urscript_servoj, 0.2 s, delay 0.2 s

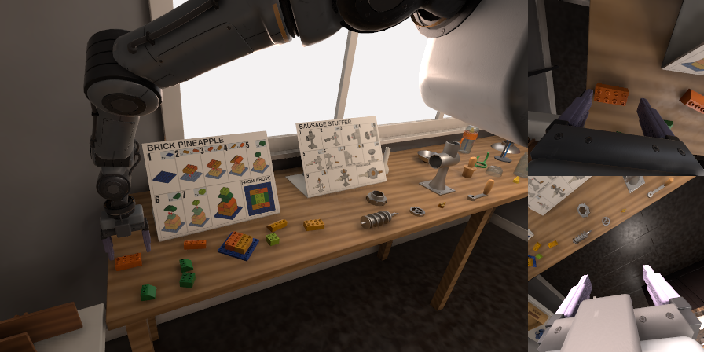R joints -24 134 32 114 -71 35 142, 428 -346 544, 0 0 -100, 0 -100 0, 94. L joints 35 65 -79 48 -46 9 -88, 316 666 49, 0 -1 -100, 31 -95 1, 79. Torso joints 698. Base. Camera -302 386 595, 88 -10 -46, -9 -99 5
servoj([-0.4269, 2.3326, 0.5555, 1.9935, -1.2461, 0.6079, 2.4707]) # right
rq_move(0) # right
servoj([0.6061, 1.1401, -1.3728, 0.8424, -0.7960, 0.1630, -1.5339]) # left
rq_move(40) # left
set_torso([0.698])
set_base([0.000, 0.000, 0.0000])

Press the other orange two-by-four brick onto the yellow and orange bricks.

servoj([0.6083, 1.1326, -1.3769, 0.8215, -0.7951, 0.1707, -1.5445]) # left
set_base([0.000, 0.000, 0.0001])
